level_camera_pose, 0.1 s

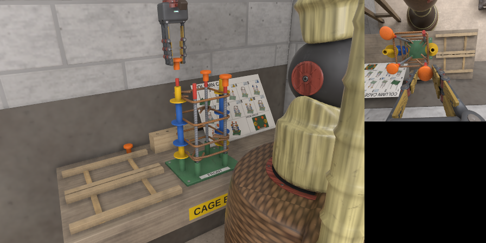R -27 97 904, 1 100 0, -88 1 -47, 39. Base. Camera 518, -2 35 94, 100 5 0
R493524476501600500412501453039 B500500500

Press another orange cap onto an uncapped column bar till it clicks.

R493527476500600500412500453001
